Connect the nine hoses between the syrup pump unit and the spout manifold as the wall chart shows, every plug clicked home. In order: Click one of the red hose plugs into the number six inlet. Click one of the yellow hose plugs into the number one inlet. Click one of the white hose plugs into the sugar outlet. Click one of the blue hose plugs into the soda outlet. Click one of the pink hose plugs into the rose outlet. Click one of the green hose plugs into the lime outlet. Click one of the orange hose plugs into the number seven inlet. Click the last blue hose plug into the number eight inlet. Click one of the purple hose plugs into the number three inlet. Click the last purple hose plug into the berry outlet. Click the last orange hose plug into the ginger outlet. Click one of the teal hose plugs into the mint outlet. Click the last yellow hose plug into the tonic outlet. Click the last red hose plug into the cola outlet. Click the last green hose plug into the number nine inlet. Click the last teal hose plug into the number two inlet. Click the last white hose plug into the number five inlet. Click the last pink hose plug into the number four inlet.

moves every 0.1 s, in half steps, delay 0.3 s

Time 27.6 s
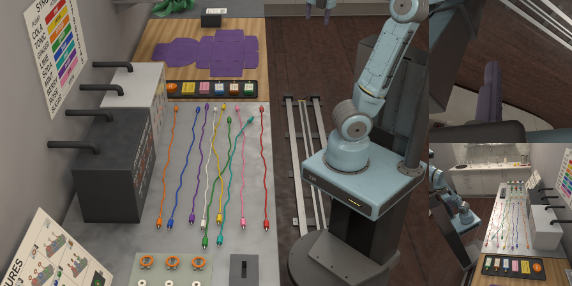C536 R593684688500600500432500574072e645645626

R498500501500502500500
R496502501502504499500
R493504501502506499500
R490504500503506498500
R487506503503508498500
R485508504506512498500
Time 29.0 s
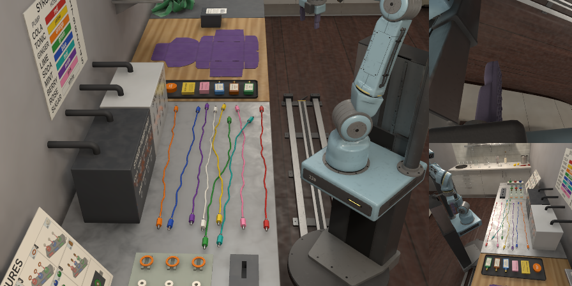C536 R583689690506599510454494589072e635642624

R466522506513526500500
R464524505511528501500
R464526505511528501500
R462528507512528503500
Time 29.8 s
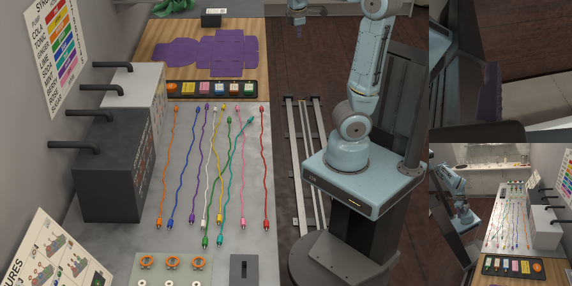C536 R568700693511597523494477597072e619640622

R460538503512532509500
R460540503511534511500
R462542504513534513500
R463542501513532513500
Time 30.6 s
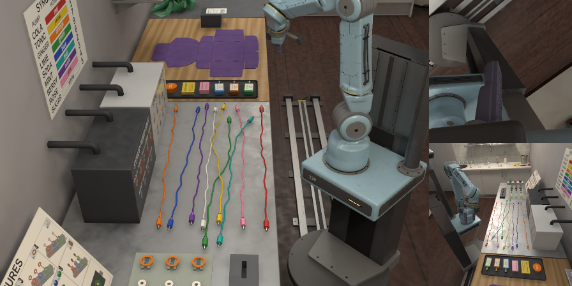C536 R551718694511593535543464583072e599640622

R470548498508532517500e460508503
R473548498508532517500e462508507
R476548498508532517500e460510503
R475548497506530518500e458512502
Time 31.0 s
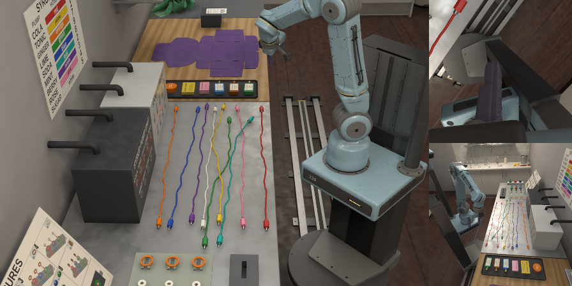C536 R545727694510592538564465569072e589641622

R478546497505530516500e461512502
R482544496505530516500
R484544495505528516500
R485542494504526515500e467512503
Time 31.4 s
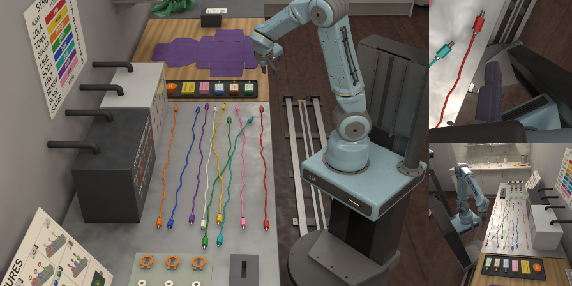C536 R540737694508591540582471550072e580644622

R486540495502526516500e469512506
R489538496502526516500e470512503
R491536495503524513500e471514502
R491534495501520512500e474512502
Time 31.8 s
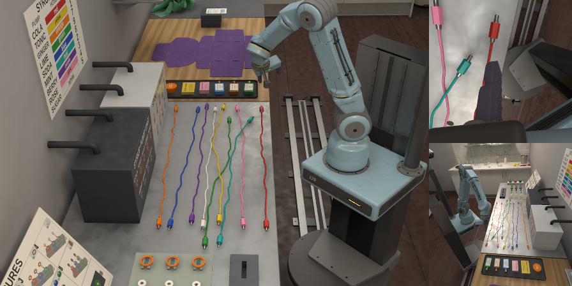C536 R537746693505591542593480531072e572647623

R492532496501520512500e475512504
R494530495501520512500
R496526495500518510500
R496522495500514510500
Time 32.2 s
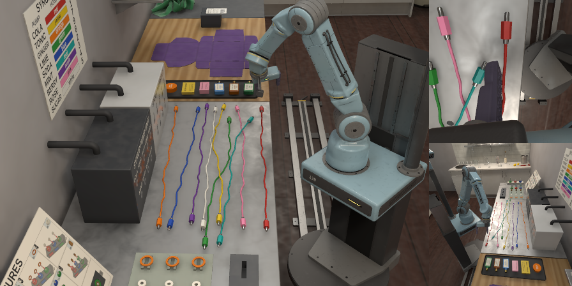C536 R535754692504591542598489515072e566649624

R498520497501512507500
R498518497501512507500e489506506
R498514497499510506500
R500510497501508504500
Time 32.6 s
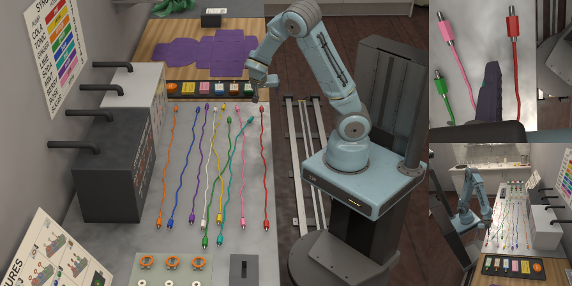C536 R534759691502591542600496503072e561652623

R499508498500506503500
R499506498
hold
hold
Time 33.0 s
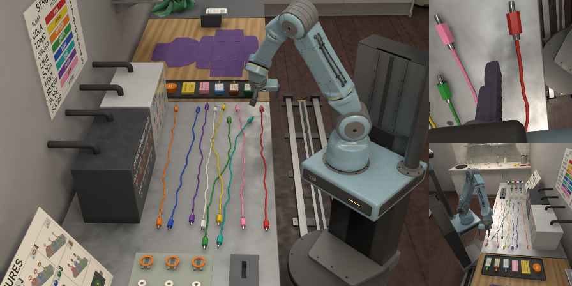C536 R534762690502591542600500496072e560653624

hold
hold
R500522500501500502460
R500542500501500502460
R500548500500500500461
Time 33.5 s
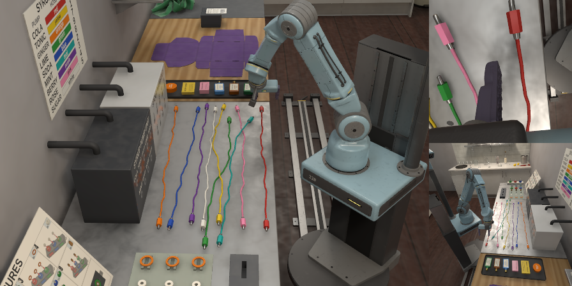C536 R534762690502591542600500496072e560653624

R500540500
R500524500
R500508500
hold
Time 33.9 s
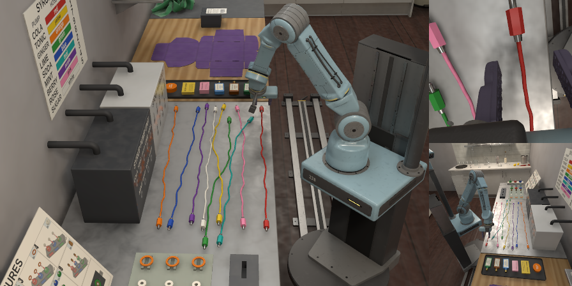C536 R534771690502591542600500496031e552658626

hold
R505514516500500500493
R512528531
R513536536
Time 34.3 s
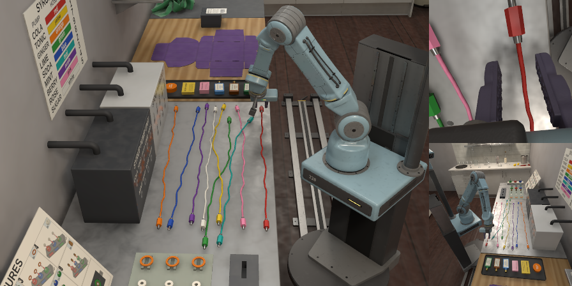C536 R534772690501591542600500496030e551658626

R509534528
R505530519499500498500
R503524510
R501514504
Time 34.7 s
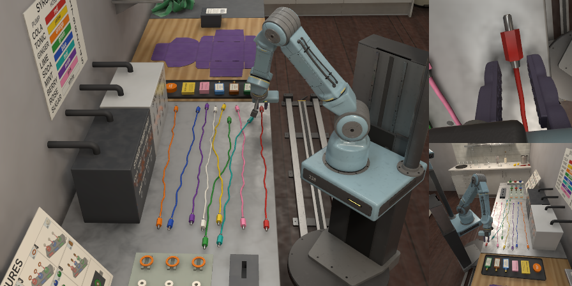C536 R536779697501591542600500496023e547663634

hold
hold
R498500501500500500477
hold
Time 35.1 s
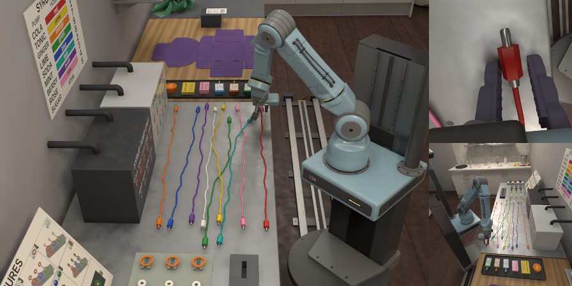C536 R536782698502591542600499496023e545665637

hold
hold
hold
hold
hold
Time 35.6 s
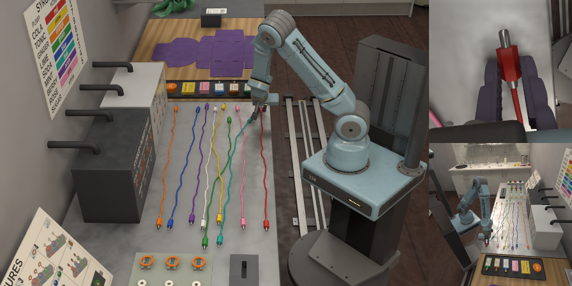C536 R536782698502591542600499496016e545665637

hold
R500476500500498500500
R500448500500494500500
R502422499500482500500
R496412495500470500500
R484410482500464500500
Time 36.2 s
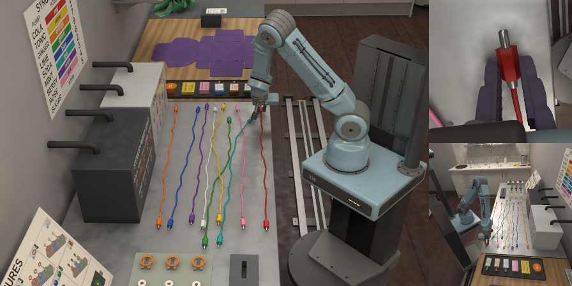C536 R536777698501591542600500498016e549662635

R466418466500462500500
R442446448500462500500
R428476437500462500500e525488486
R421498430500460500500e503498490
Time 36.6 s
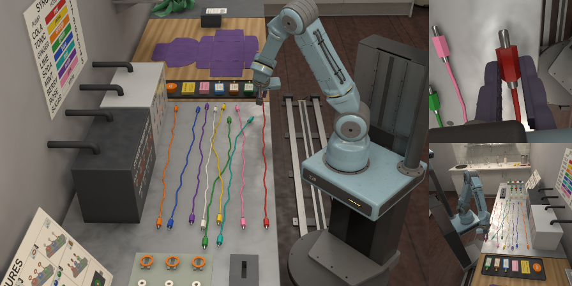C536 R534760695492591541598499519016e568649631

R425508432498462501500e487504490
R423514430498462501500e477508490
R423516430500460500500e475510494
R425516429500460500500
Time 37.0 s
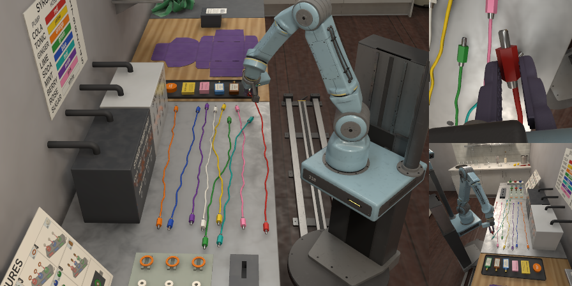C536 R516756680480591536587499550016e569648628

R423516430498462501500
R425514432500462503500
R426514431501460502500
R425514429500460500500
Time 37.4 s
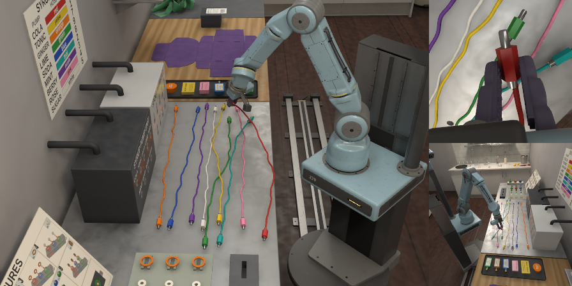C536 R500759665470591529568500573016e563651627

R425516432500462500500
R426516433498462501500
R425516432498460501500
R422516439500462500500
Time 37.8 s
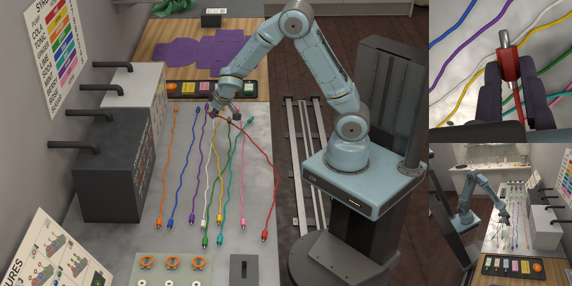C536 R485762652463591520547499588016e556656628

R421518447500464500500
R421520460498468501500
R426520473498474501500
R441516485500484500500
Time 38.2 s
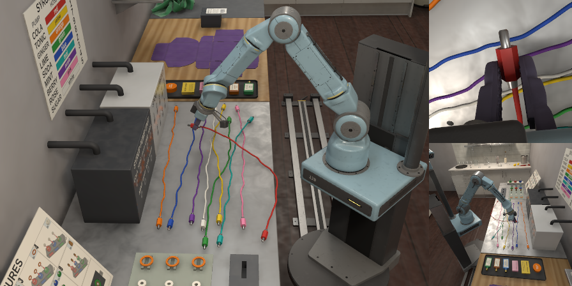C536 R469765638459591509520499598016e547663632

R460512493
R480506500
hold
R500500500
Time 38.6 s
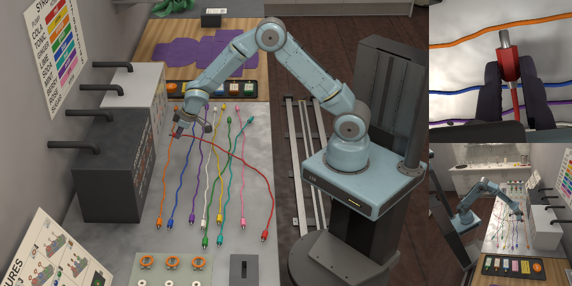C536 R454769633458591502504500600016e538672637

hold
R498500501e501502507
R491498512e498506517
R484496522500498500500
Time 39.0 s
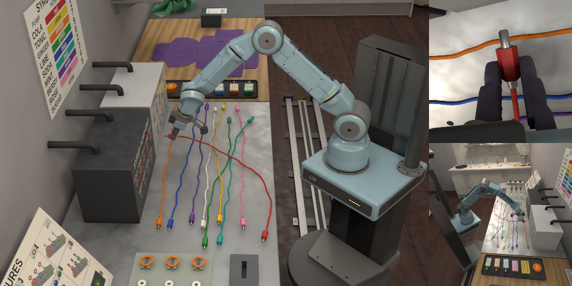C536 R453770633458591502504500600016e538673636

R480496523
R479498519500498503500
R481500512
R482498506
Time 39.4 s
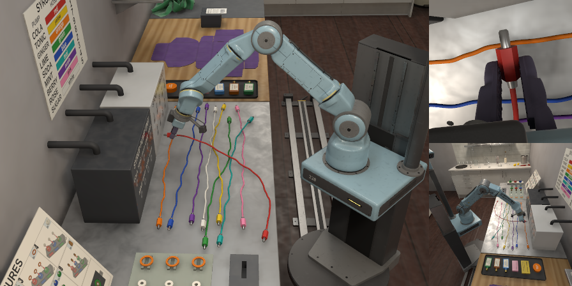C536 R450769636458591501504500600016e537675641

R481498502
R482500499
R483500501
R478500502
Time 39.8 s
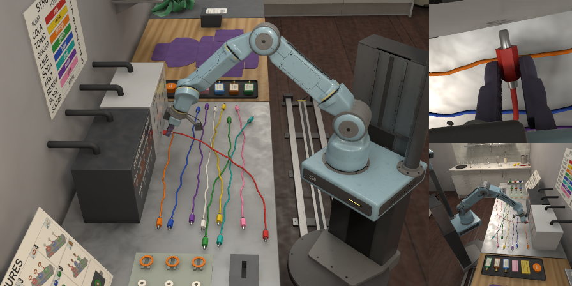C536 R446769638457590501503500600016e535677642

R477500503
R477502503
R478502502
hold
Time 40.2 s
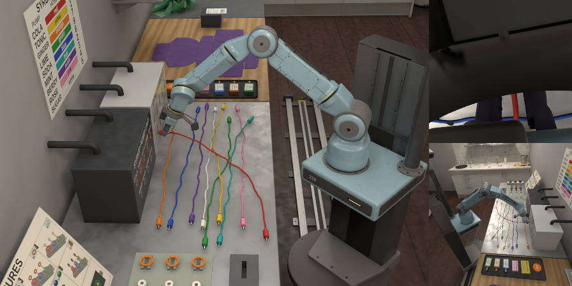C536 R444769638458591501503500600016e533679642

R494500502
R501500502
R503500500
hold
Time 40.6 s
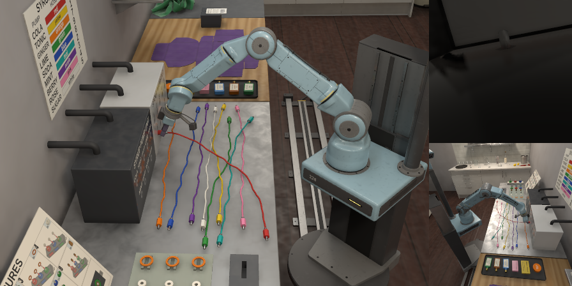C536 R442769638458591501504500600016e533680642

R503500500
hold
R503500500500500500514
hold
hold
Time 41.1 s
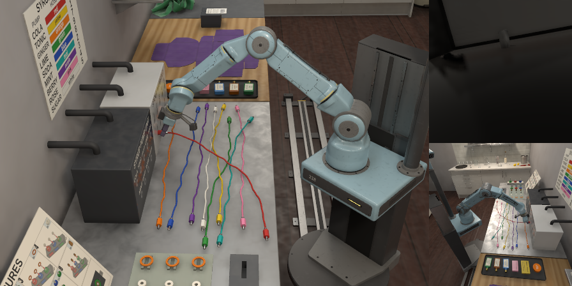C536 R442769638457590501503500600016e533679642

hold
R501498502
R509486498
R519472495502502499500
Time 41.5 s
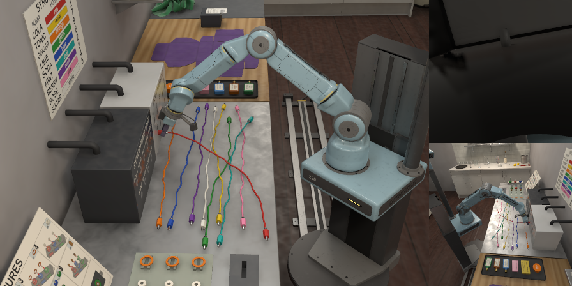C536 R443769638457590501503500600030e534679642

R538464496500510500500
R551466501500518500500
R553474512499526498500
R546484523500534500500
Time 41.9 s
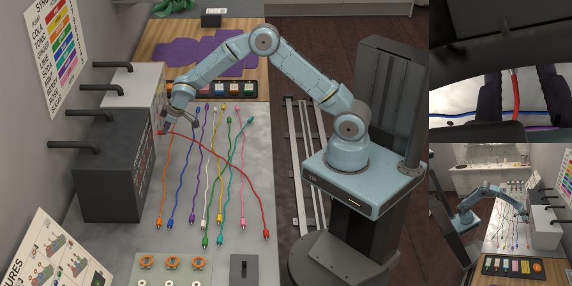C536 R447764637457590503506500600030e537674640

R539494531500536500500
R535496536500536500500
R532498541499536498500
R530502542500536497500
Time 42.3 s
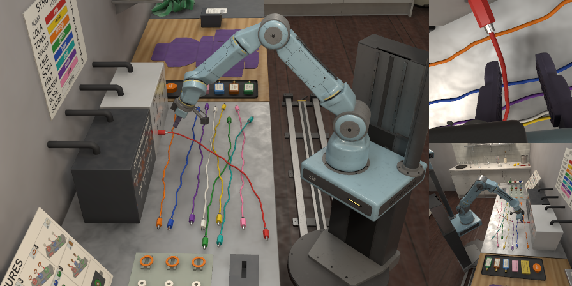C536 R457760642459590512529500596030e544666633

R529502544502536499500
R529506544500536500500
R527506545500538500500e500500490
R527504545500538500500
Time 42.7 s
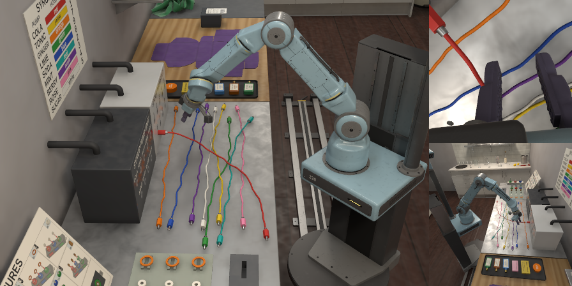C536 R464760651464591523553500584030e545663628

R528504546502536499500
R528506546502536499500
R527506545500536500500
R527506545500536500500
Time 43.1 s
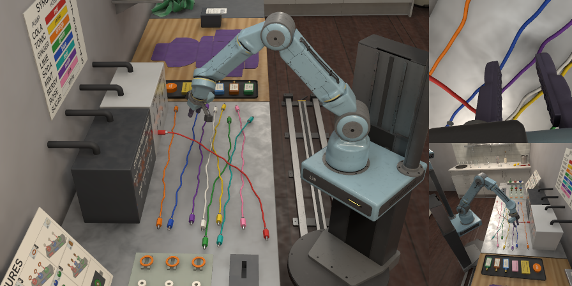C536 R471761662473591533577500564030e545663626

R530504545500536500500
R530504545500536500500
R531504547500536500500
R528506546500536500500
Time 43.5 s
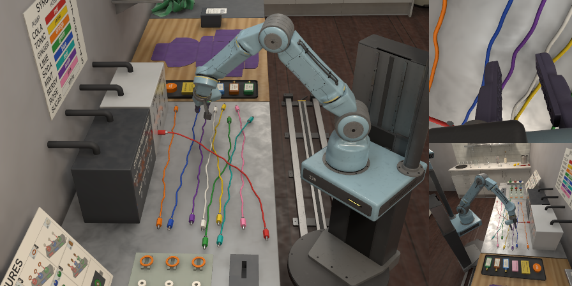C536 R476763671481590538590500544030e543665625

R528506546499538498500
R528506546499538498500
R530510545500536500500
R530512545502534499500
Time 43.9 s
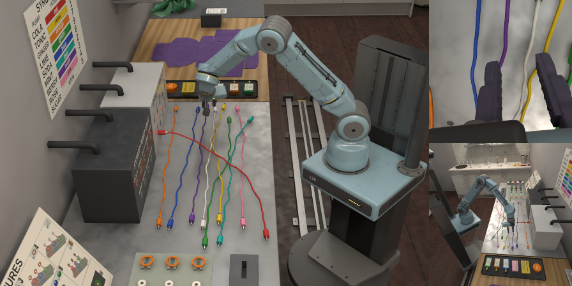C536 R483764680492591541598500517030e541667626

R529514544500534500500
R526520540500530500500e487518523
R520526533500520500500
R514530522500510500500
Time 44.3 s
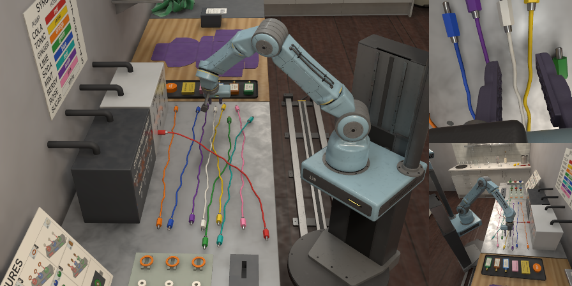C536 R490767691505591542599500488030e538670629

R507520509
R502506503
hold
hold
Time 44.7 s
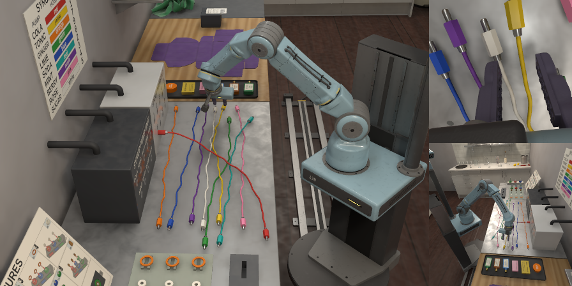C536 R493771695508591541598500481030e536674633

R507510512500500500492
R512520526
R514528532
R512528529
R510528523
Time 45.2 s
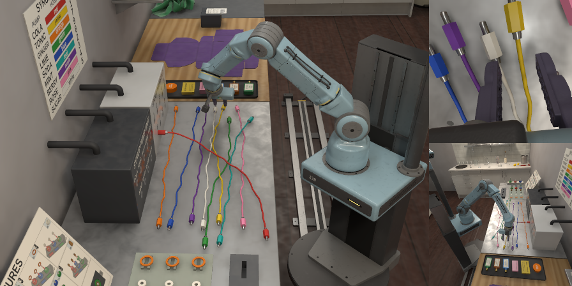C536 R494773698508591541598500481022e535675635

R508526517
R503522510
R503518508
R501512504
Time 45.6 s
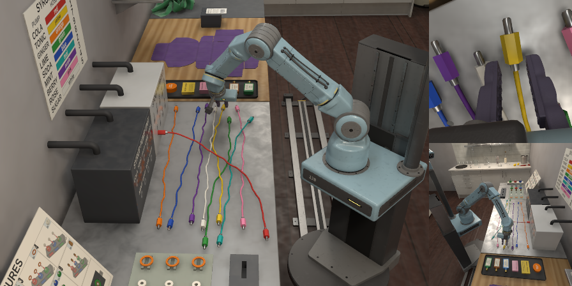C536 R496779703508591541598500481022e534678639

hold
hold
R499500498500500500478
hold
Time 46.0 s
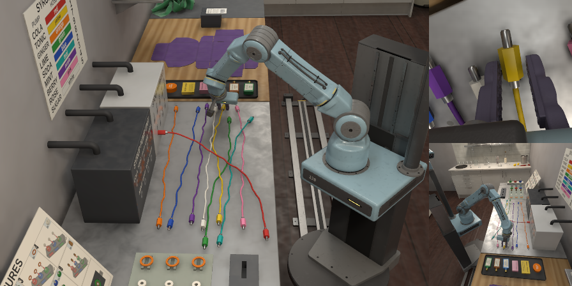C536 R497782704508591541598500481022e533680640

hold
R500500500
hold
hold
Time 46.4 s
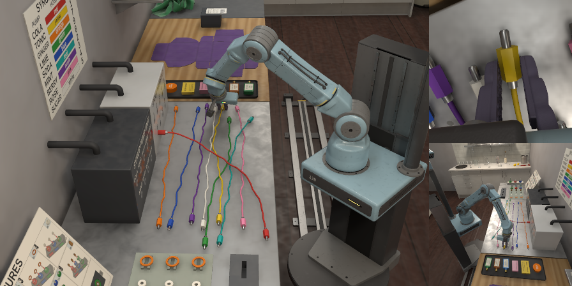C536 R496782704508591541598500481017e533680640

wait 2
R500476500500498500500
R500448500500494500500
R502426499500482500500
R500418497500470500500
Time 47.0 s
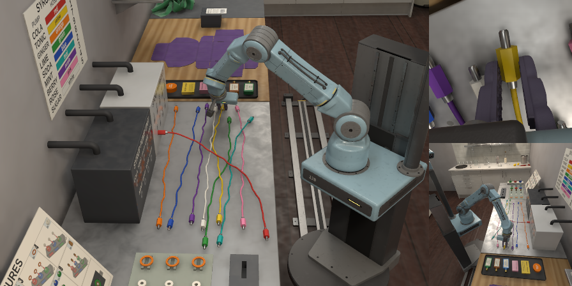C536 R496780704508591541598500482016e533679639

R500410497500464500500
R500408497500462500500
R495410491499460498500e569446507
R493414481499462498500e566452504
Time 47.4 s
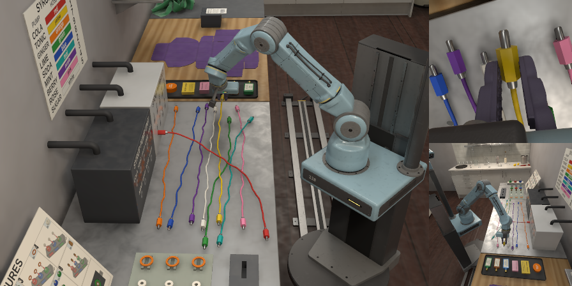C536 R496763703499591542600500501016e544667638

R484428459500462500500
R474448437500462500500
R466474420500462500500
R464492417500462500500
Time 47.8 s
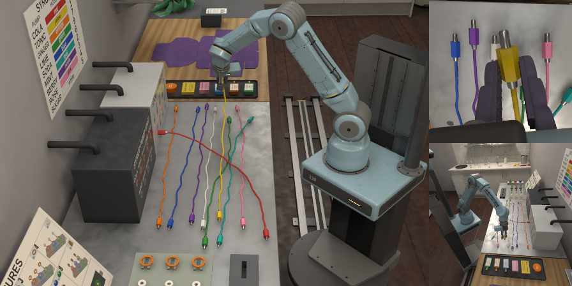C536 R495745699488591540595500530016e558656638

R463502413500460500500
R464508411498460501500
R464510411498462501500
R466510413500462500500
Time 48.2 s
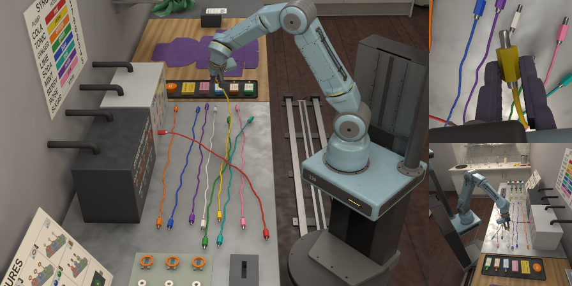C536 R488741683478591536585499553016e562653633

R464510414500462500500
R466508413500460500500
R467508414500462500500
R467508414498462501500
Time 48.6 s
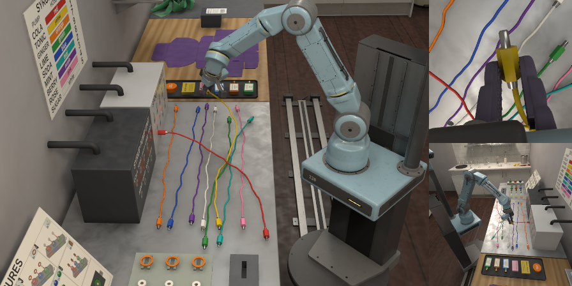C536 R479744662468591527563500577016e561653629

R465508416498462501500
R464510417500462500500e482512503
R459512418500460500500e473518508
R453514425500462500500e466522508
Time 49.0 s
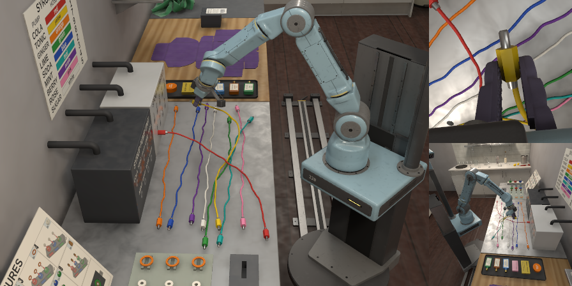C536 R473745646462591517542500591016e559654628

R445516442498468501500
R440520458498474501500
R447518478498484501500
R461512489
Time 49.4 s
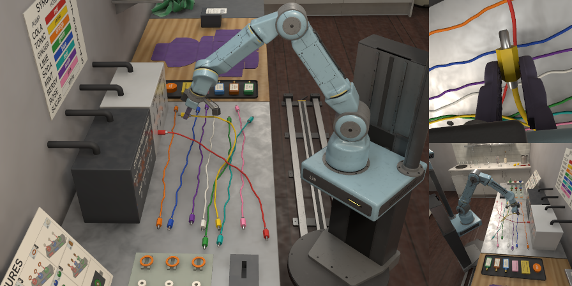C536 R463748629459591506514500599016e552659630

R479504496
R493502501
hold
hold
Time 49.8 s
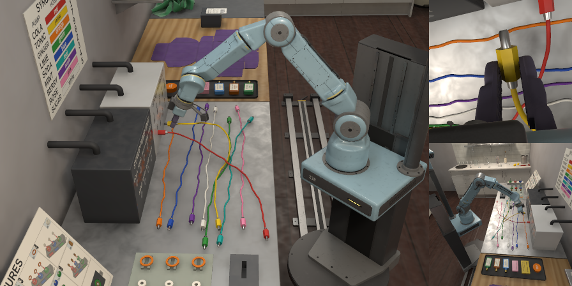C536 R453751624458591501504501600016e545664631

R493498511
R483496521500498500500
R478496524
R477498520500498500500
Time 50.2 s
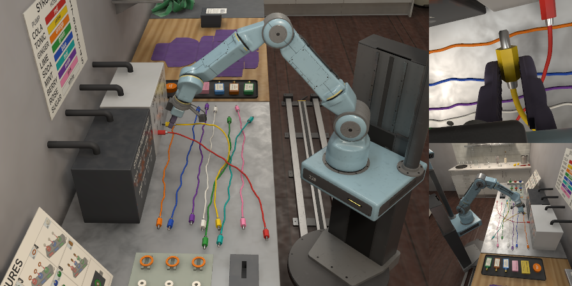C536 R452751625458591502505500600016e545665631

R480498513
R481498507
R481500502
R480500500
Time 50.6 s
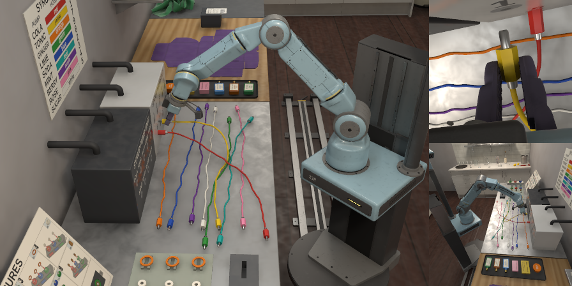C536 R448750629458591501503500600016e542668634

R481500502
R480500500
R478500502
R476500501
